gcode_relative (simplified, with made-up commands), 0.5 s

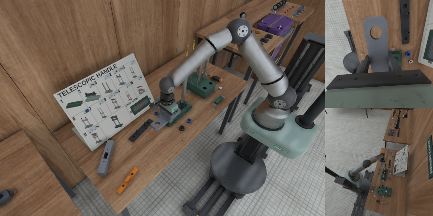R 411 -390 845, 1 0 -100, -2 -100 0, 49. Base. Camera 897 41 1633, -49 -46 -74, -69 72 0

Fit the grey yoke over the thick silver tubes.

G91 G1 X-70.6 Y8.3 Z96.7 A0.1 B0.2 C0.5 S38.9
